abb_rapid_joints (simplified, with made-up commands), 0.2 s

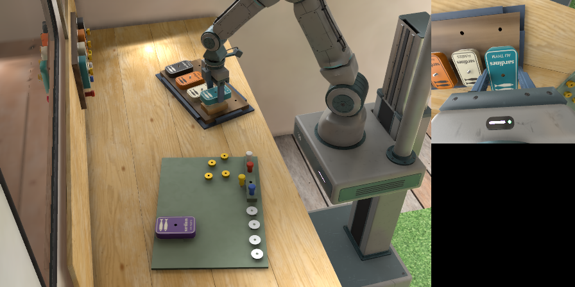R joints 36 24 -3 115 3 41 -58, 420 -276 85, 0 1 -100, -29 96 1, 59. Torso joints 488. Base. Camera 767 1180 1174, -17 -73 -66, -97 24 -1
MoveAbsJ [35.8,23.7,-3.2,115.5,2.7,40.7,-57.6], v10, fine, tool0;
g_MoveTo 59.3;
Set_torso [488.0];
Set_base [0.0,0.0,0.0];

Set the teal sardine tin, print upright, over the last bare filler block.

MoveAbsJ [35.5,26.5,-2.8,115.6,3.0,37.8,-57.1], v150, fine, tool0;
g_MoveTo 55.5;
Set_base [-0.1,0.0,0.0];
